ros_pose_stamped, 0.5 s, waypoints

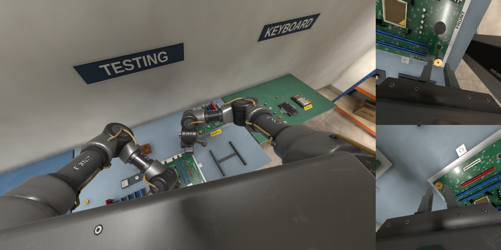R 405 -79 71, 1 0 -100, -99 15 -1, 28. L 167 89 61, 0 0 -100, -96 -29 0, 28. Base. Camera 119 -15 813, 53 -11 -84, -20 -98 0
right_pose: {position: {x: 0.4051, y: -0.0790, z: 0.0712}, orientation: {x: -0.651, y: 0.759, z: -0.001, w: 0.003}}
right_gripper: {position: 0.0284}
left_pose: {position: {x: 0.1673, y: 0.0890, z: 0.0614}, orientation: {x: 0.802, y: -0.598, z: 0.001, w: 0.000}}
left_gripper: {position: 0.0283}
base: {forward: 0.0000, left: 0.0000, turn_left: 0.000}

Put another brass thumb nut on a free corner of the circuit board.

right_pose: {position: {x: 0.4046, y: -0.0786, z: 0.0815}, orientation: {x: -0.651, y: 0.759, z: 0.000, w: 0.001}}
left_pose: {position: {x: 0.1671, y: 0.0893, z: 0.0622}, orientation: {x: 0.802, y: -0.598, z: 0.001, w: 0.000}}
